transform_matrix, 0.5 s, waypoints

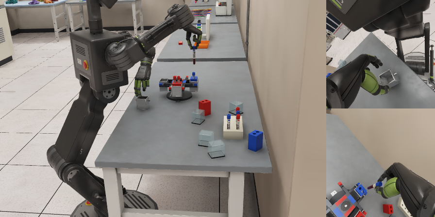R 558 -47 1139, -1 0 -100, 91 -40 -1, 5, tips 15 31 124, 16 56 125, 7 45 62, -10 42 56, -22 42 51. L 233 -4 946, 0 -1 -100, 76 65 -1, 66, tips 15 -6 124, 24 -87 125, 6 -88 125, -10 -41 66, -21 -39 60. Base. Camera -639 -1641 1606, 48 79 -38, 84 -54 -5
right matrix: 0.405 0.914 -0.012 0.558 0.914 -0.405 -0.002 -0.047 -0.007 -0.010 -1.000 1.139; gripper: 0.005; thumb: 0.015 0.031 0.124; index: 0.016 0.056 0.125; middle: 0.007 0.045 0.062; ring: -0.010 0.042 0.056; little: -0.022 0.042 0.051
left matrix: -0.648 0.761 -0.003 0.233 0.762 0.648 -0.006 -0.004 -0.002 -0.006 -1.000 0.946; gripper: 0.066; thumb: 0.015 -0.006 0.124; index: 0.024 -0.087 0.125; middle: 0.006 -0.088 0.125; ring: -0.010 -0.041 0.066; little: -0.021 -0.039 0.060
base: 0.000 0.000 0.000

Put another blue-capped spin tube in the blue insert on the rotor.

right matrix: 0.453 0.891 -0.007 0.563 0.891 -0.453 0.001 -0.033 -0.002 -0.006 -1.000 1.075; gripper: 0.000; thumb: 0.016 0.044 0.121; index: 0.018 0.044 0.121; ring: -0.011 0.042 0.056
left matrix: -0.648 0.761 -0.004 0.233 0.761 0.648 -0.006 -0.005 -0.002 -0.007 -1.000 0.946; gripper: 0.067
